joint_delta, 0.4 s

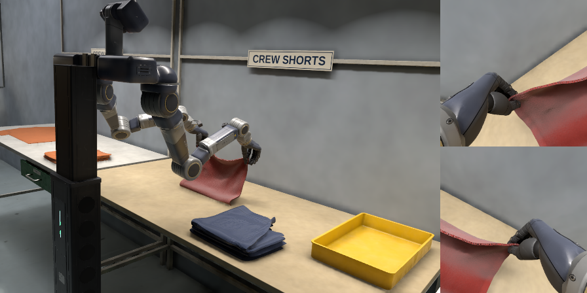R joints -8 35 12 79 6 -68 -1, 647 -146 199, 15 21 -97, 99 0 15, 0, tips 14 41 125, 21 54 127, 3 52 126, -13 47 122, -28 48 109. L joints 32 53 -65 80 21 -65 38, 645 157 199, 15 0 -99, -99 -1 -15, 0, tips 16 -38 125, 23 -51 126, 4 -49 125, -12 -47 122, -27 -49 110. Torso joints 697. Base. Camera -688 -1223 612, 71 67 -20, 69 -72 6

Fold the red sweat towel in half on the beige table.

R510534499390502569485500t506539479i497476489m501488494l500500500 L456510512392509568485500t504461479i495523488m501509495r500500500l499499500 B500500500
